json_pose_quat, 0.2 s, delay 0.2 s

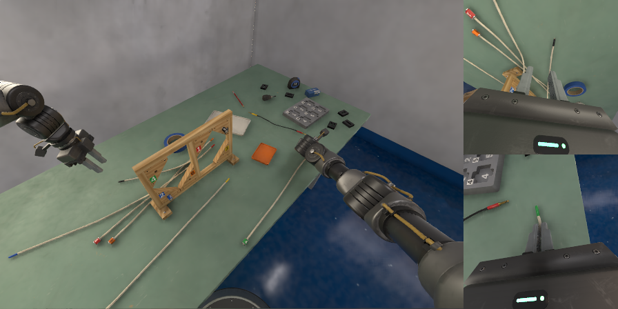R 751 -380 16, 55 -45 -70, -63 -78 0, 4. L 551 460 164, 3 -27 -96, 100 10 0, 32. Base. Head 0 50. Camera 127 0 724, 64 0 -77, 0 -100 0
{"right": {"position": [0.751, -0.380, 0.016], "rotation": [0.128, 0.870, -0.307, 0.363], "gripper": 0.004}, "left": {"position": [0.551, 0.460, 0.164], "rotation": [0.101, 0.666, 0.733, -0.091], "gripper": 0.032}, "base": [0.000, 0.000, 0.000], "head": [-0.001, 0.871]}

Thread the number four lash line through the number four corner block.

{"right": {"position": [0.745, -0.369, 0.019], "rotation": [0.113, 0.875, -0.295, 0.366], "gripper": 0.000}, "left": {"position": [0.551, 0.454, 0.166], "rotation": [0.109, 0.679, 0.720, -0.090]}, "head": [-0.004, 0.872]}
